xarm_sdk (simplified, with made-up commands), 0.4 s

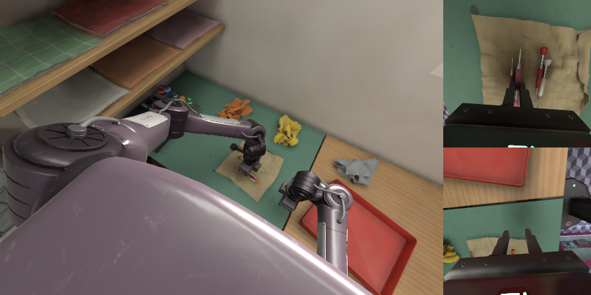R 398 -62 112, 9 0 -100, -100 0 -9, 34. L 451 128 27, 0 0 -100, 100 -7 0, 10. Base. Head 35 59. Camera 111 39 809, 41 29 -86, 57 -82 0
right.set_servo_cartesian([397.6, -61.6, 112.2, -175.0, 0.0, -89.9])
right.set_gripper_position(264)
left.set_servo_cartesian([450.7, 127.8, 27.5, 180.0, 0.2, 85.9])
left.set_gripper_position(75)
base.move(0.0, 0.0, 0.0)
head.move(34.8, 59.4)

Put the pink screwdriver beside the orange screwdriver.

right.set_servo_cartesian([397.5, -61.5, 112.3, -174.9, -0.1, -89.9])
left.set_servo_cartesian([450.5, 127.4, 27.6, 180.0, 0.2, 85.8])
left.set_gripper_position(229)
base.move(0.0, 0.3, 0.0)
